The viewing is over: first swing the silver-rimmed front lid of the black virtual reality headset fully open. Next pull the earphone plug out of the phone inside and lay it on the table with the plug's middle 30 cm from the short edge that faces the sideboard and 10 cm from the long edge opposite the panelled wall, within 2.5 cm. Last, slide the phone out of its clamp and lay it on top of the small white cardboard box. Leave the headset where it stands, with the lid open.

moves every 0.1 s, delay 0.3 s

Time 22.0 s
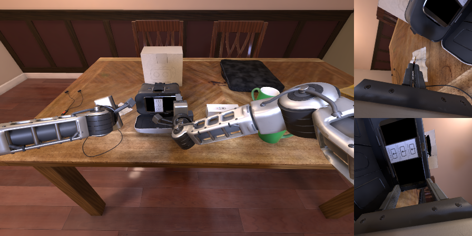C543 R499597373491517598499401517069e561547300 L436596363480548586528586459004e391553274 E499542

L489505490488491492500
L490505489488491491500
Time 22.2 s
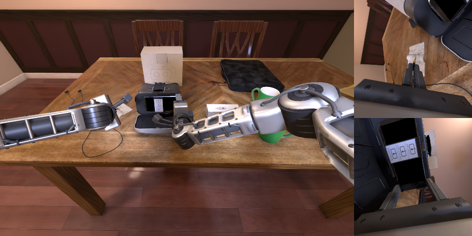C543 R499597373491517598499401517069e561547300 L434597361478557579537580453004e391551274 E499542

L490505489487491491500
L489505489487491491500
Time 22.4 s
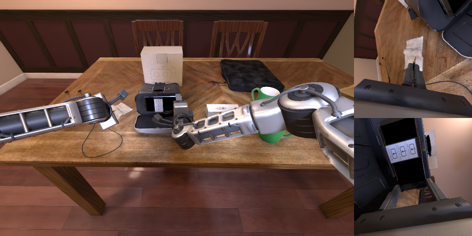C543 R499597373491517598499401517069e561547300 L431599358477566571546572448004e390550273 E499542

L489504489487491491500
L490504489487491491500
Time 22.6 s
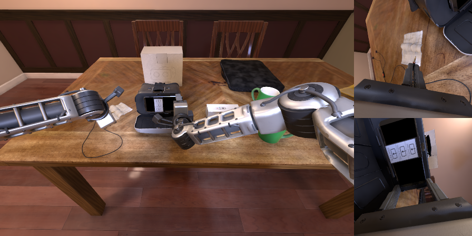C543 R499597373491517598499401517069e561547300 L429600356477574563554564445004e389549273 E499542

L491505489487491491500
L491504488488491491500
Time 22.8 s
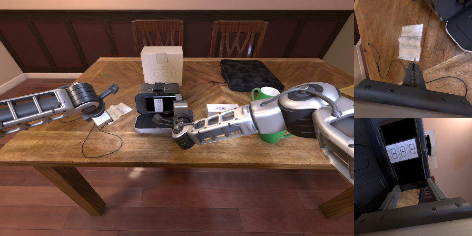C543 R499597373491517598499401517069e561547300 L427601353478581554562554443004e389549272 E499542

L490504488488491492500
L490504489487491492500
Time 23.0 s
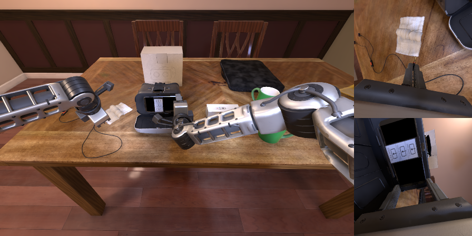C543 R499597373491517598499401517069e561547300 L425602351481588544570544443004e388548272 E499542

L491503489487491491500
L491503489488491491500
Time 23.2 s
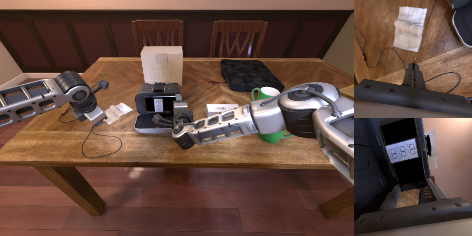C543 R499597373491517598499401517069e561547300 L423603348485592535576534445004e388548272 E499542

L491504488488491492500
L490508488489492492500e499498500
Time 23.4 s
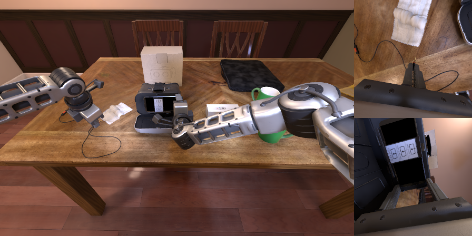C543 R499597373491517598499401517069e561547300 L420603346489596524582523447004e388547272 E499542

L489514488490494493500
L488518489
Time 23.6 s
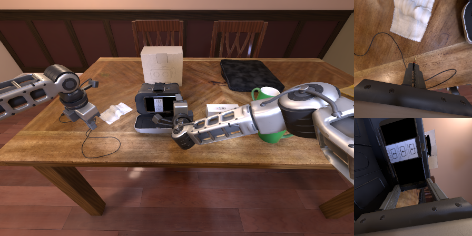C543 R499597373491517598499401517069e561547300 L418604343494599515587512452004e388547271 E499542

L490521491498499499500
L494518495
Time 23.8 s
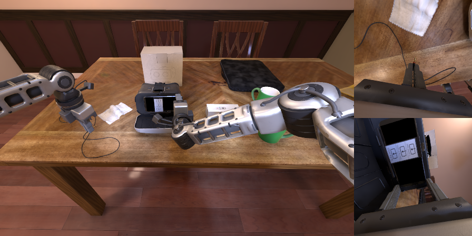C543 R499597373491517598499401517069e561547300 L416606341500600506590503456004e387547271 E499542

L498512499
L500506500
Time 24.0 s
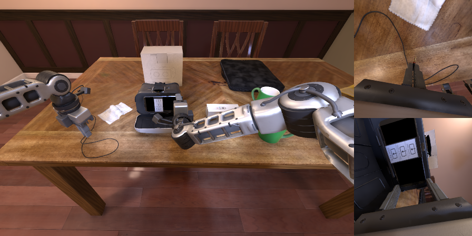C543 R499597373491517598499401517069e561547300 L413612338502600503591500458004e386549269 E499542

hold
hold
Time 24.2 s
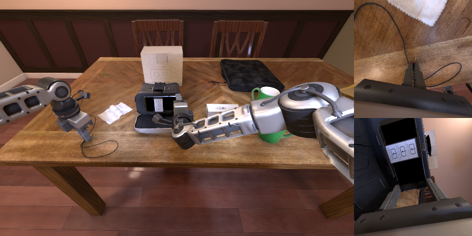C543 R499597373491517598499401517069e561547300 L413614337502600503591499458004e386550269 E499542

L500502500500500500511
hold
hold
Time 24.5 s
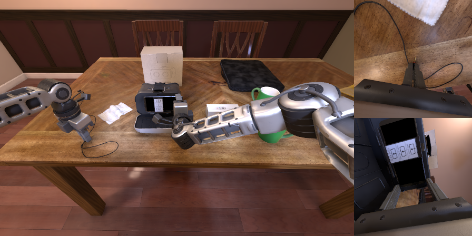C543 R499597373491517598499401517069e561547300 L413615337502600503591500458004e386550269 E499542

hold
hold
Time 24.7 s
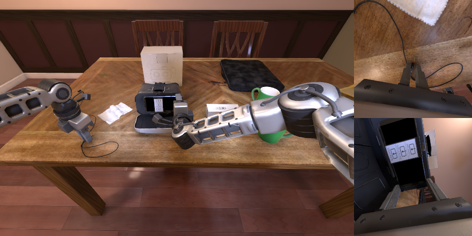C543 R499597373491517598499401517069e561547300 L413615337502600503591500458015e386550269 E499542

hold
hold
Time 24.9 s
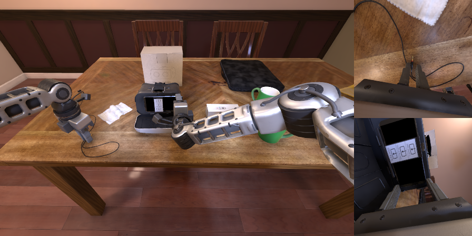C543 R499597373491517598499401517069e561547300 L413615337502600503591500458015e386550269 E499542

hold
hold
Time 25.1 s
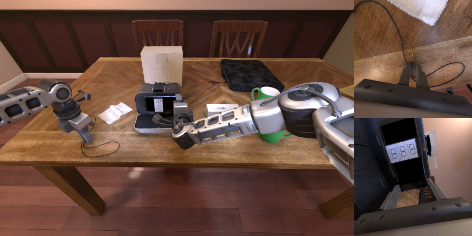C543 R499597373491517598499401517069e561547300 L413615337502600503591500458015e386550269 E499542

hold
hold
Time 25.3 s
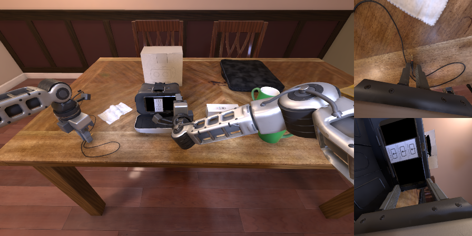C543 R499597373491517598499401517069e561547300 L413615337502600503591500458015e386550269 E499542

hold
hold
